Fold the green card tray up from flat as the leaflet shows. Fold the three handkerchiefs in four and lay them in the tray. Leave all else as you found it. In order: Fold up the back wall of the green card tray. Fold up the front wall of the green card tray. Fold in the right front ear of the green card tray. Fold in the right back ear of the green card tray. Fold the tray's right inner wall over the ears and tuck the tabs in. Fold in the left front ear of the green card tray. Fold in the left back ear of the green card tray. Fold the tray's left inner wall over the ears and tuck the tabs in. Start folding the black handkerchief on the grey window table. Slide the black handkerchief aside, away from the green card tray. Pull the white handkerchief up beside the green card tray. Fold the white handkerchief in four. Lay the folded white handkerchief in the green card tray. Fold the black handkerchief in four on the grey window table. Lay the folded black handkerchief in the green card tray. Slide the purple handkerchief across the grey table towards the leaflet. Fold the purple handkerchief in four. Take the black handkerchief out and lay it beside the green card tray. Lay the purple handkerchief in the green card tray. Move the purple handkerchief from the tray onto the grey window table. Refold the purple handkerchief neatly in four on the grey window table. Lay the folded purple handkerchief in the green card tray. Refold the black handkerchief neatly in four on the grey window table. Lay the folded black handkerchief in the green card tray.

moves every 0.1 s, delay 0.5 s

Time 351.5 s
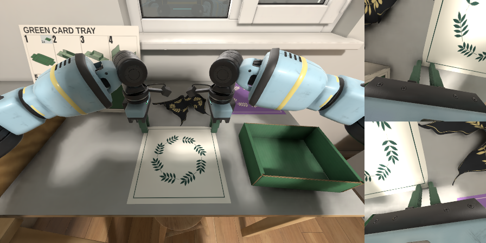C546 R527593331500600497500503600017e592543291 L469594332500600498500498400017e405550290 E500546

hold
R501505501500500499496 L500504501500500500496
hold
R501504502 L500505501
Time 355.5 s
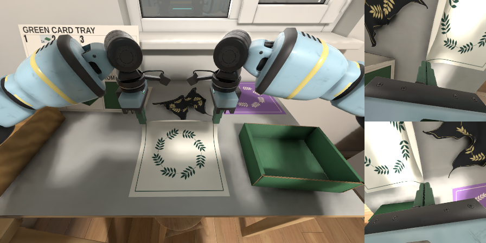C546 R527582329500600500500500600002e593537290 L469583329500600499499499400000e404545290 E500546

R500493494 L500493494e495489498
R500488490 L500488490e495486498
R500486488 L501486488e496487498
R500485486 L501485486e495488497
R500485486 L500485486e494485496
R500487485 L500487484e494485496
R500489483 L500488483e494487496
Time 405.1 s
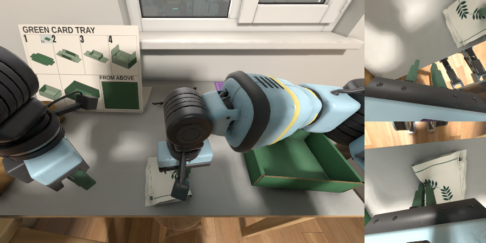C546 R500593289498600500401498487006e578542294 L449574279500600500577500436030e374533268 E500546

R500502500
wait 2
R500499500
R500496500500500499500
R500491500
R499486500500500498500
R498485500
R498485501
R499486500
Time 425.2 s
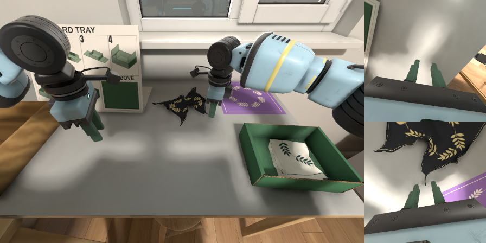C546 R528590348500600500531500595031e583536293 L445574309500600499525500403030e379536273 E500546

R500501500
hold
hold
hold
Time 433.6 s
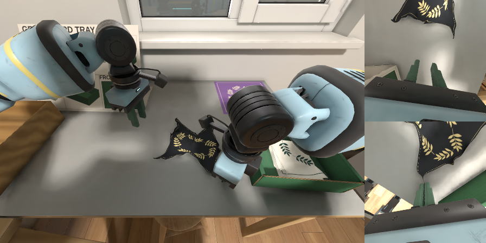C546 R527591286500600500558500582002e604534284 L469578326500600500463500407030e401537289 E500546

L522510515500518500500
L521513513500518500500
L520515512501519500500e523503503
L520515511501518499500e521502502
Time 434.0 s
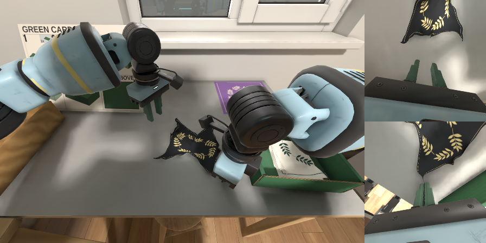C546 R527591286500600500558500582002e604534284 L480581333500600500439499421030e413538293 E500546

L516512509501514499500
L511509506500510500500
L506504503500506500500
hold
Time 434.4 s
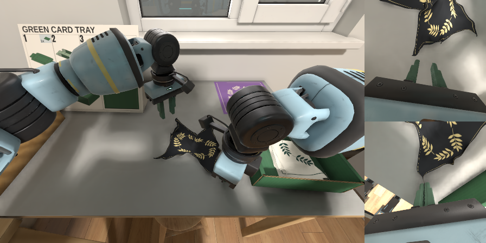C546 R527591286500600500558500582002e604534284 L489585339499600499420499440030e425540296 E500546

hold
hold
L500504502500500500497
L500508503500500500494
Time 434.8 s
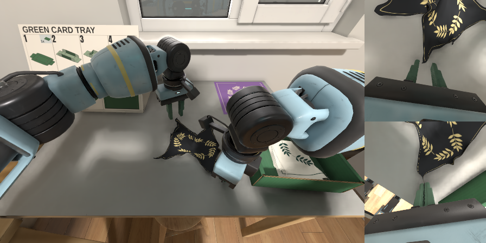C546 R527591287500600500558500582002e604534284 L495590343500600500410500457030e433541296 E500546

L501509502
L501508502
L501504502501500500500
L500501501
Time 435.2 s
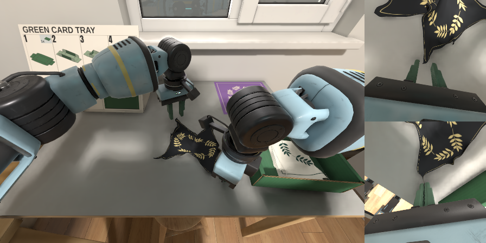C546 R527591287500600500558500582002e604534284 L496590343500600500409500458030e434541297 E500546

hold
hold
hold
L500501500
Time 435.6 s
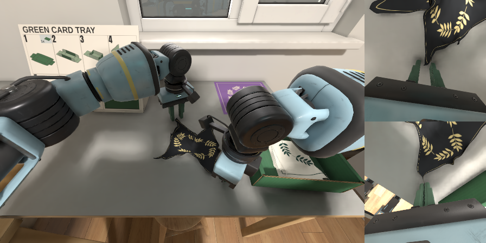C546 R527591287500600500558500582002e604534284 L496594344500600500409500458024e435543297 E500546

L500503500500500500495
L500503500
L500503500
L500504500
L500504500500500500496
L500503500
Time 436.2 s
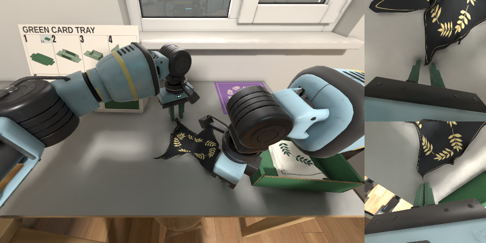C546 R527591287500600500558500582002e604534284 L496594344500600501409500458024e435543297 E500546

L501503500500500500494
hold
L501503500500500500497
hold
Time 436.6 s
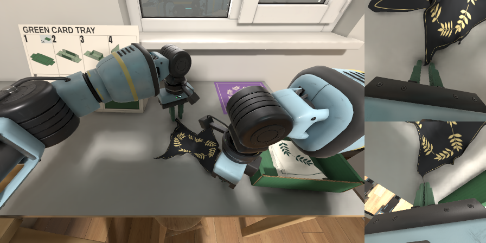C546 R527591287500600500558500582002e604534284 L496595344500600501409500458016e435544297 E500546

L500503500500500500497
hold
hold
hold
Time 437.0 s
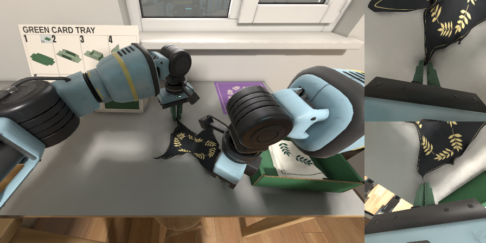C546 R527591287500600500558500582002e604534284 L496595344500600501409500458005e435543297 E500546

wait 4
R499500500500501500500 L499499499
R499500500500502500500 L497496498500499500500
R498500499500503500500 L492495494500495500500
R497500499500504500500 L487496489500491500500
R496500499500505500500 L484498487499490500500
R496500499500505500500 L483499487499490500500
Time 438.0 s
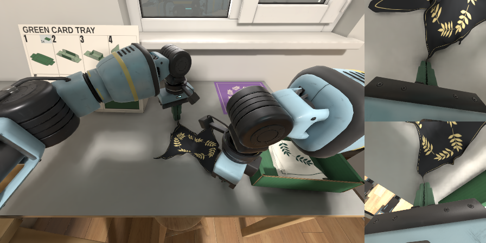C546 R527591287500600500558500581002e604534284 L496595344500600501409500458002e435543297 E500546

R497501498500505500500 L484500487500490500500
R497501498500505500500 L483500486500490500500
R497500498500504500500 L483500486499490500500
R497500499500504500500 L484499487499490500500
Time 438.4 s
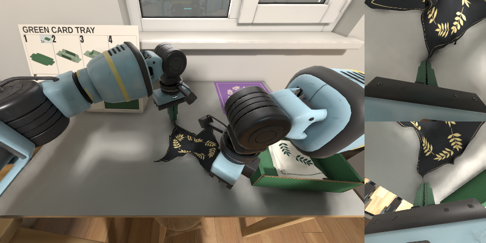C546 R526591286500600500562500578002e603534285 L492593341500600501413500450002e430543296 E500546

R498500499500504500500 L487499489500492500500
R498500499500503500500 L491500492500494500500
L495500496
hold
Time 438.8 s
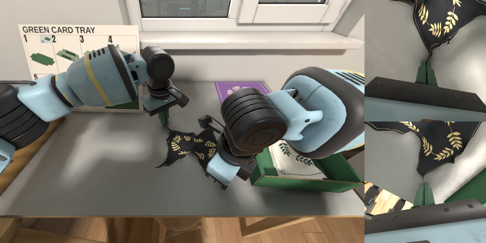C546 R524591285500600500568500574002e602534285 L484593335500600501422500438002e419544295 E500546

hold
hold
R501500499 L499500502
R502500498 L498500503
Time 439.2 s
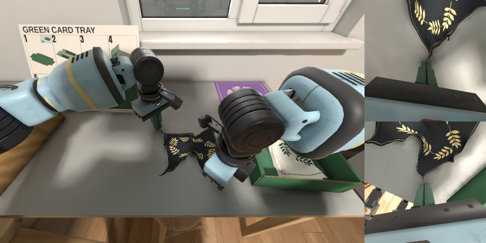C546 R524591285500600500571500570002e601534286 L479592331500600501429500429002e412545293 E500546

R503500497 L497500503
R504500496 L496500504
R505500496 L495500504
R505500496 L496500504
R503500497 L497500503
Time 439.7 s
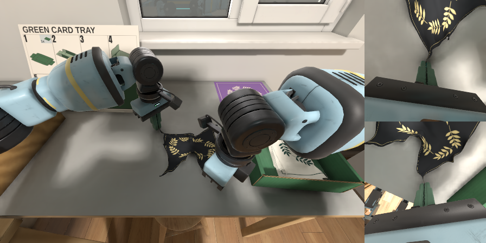C546 R524591285500600500571500570002e600534286 L479592331500600500429500429002e412545293 E500546

R502500498 L498500502
L498500502
hold
hold
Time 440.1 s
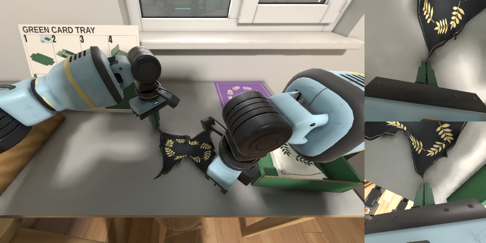C546 R525591283500600500571500570002e602534285 L477592332500600500429500429002e411545293 E500546

hold
hold
hold
hold
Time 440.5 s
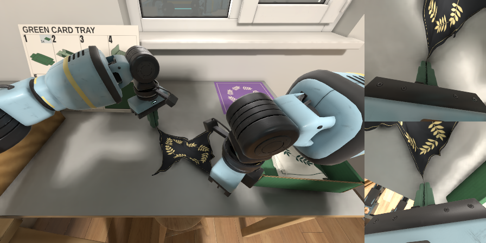C546 R526591282500600500571500570002e603534284 L476592334500600500429500430002e411545293 E500546

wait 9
R501500499 L499500501
R502500498 L498500502
R503500497 L497500503e499496500
R504500496 L496500503
R504500496 L496500504
R505500496 L496500504
R504500496 L496500503
R502500497 L498500502
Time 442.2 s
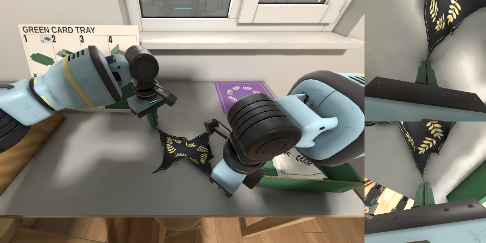C546 R527591282500600500571500570002e604534284 L476592334500600500429500429002e411545293 E500546

L499500502
hold
hold
hold
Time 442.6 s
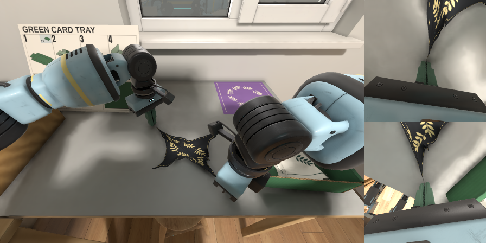C546 R529591280500600500571500570002e605534283 L474592336500600500429500430002e410544292 E500546

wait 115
R499496502 L501496498
R497491503 L503491496
R495485504 L505485496
R495481504 L505482496
R497479504e499485499 L504479496
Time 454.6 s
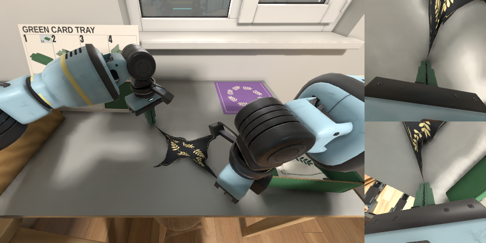C546 R529591280500600500571500570002e606534283 L474592336500600500429500429002e410544292 E500546

R498478503 L503478497
R498479501 L501478498
R499478501 L501478499
R500477500 L500477499
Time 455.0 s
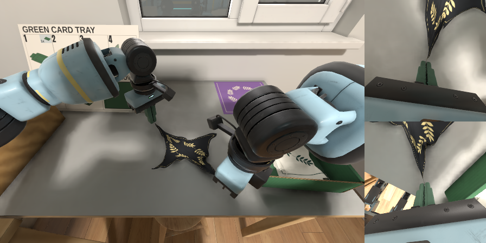C546 R527586281500600500571500570002e605532283 L475588335500600501429500429002e411542293 E500546

R500478500 L501478500
R499478501 L501478500e501482498
R499478501 L501478499e502477498
R499478500e498487497 L500477499e502480497
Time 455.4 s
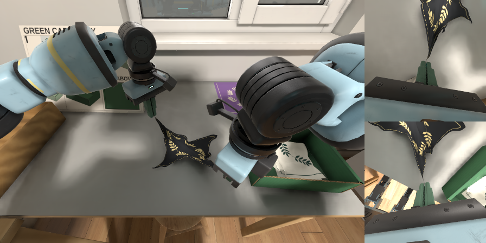C546 R527578282500600500571500570002e603527283 L476579334500600501429500429002e412538293 E500546

R500477501e500486496 L500477500e503485498
R500478501e499487496 L501477500e503482497
R500479500 L501478500e504480496
R499478500 L500477499e503483496
